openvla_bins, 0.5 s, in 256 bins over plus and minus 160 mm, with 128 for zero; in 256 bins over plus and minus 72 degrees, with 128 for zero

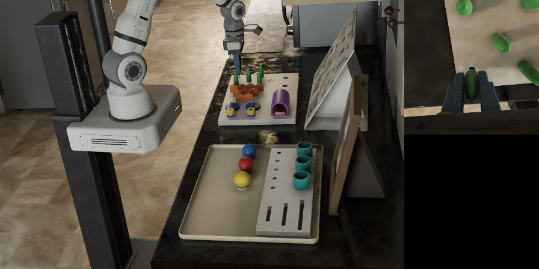R 133 -245 2247, 11 87 48, -17 49 -85, 16. Base. Camera 939, -11 -87 -48

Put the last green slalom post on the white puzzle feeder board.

129 136 132 127 127 128 1 128 128 128
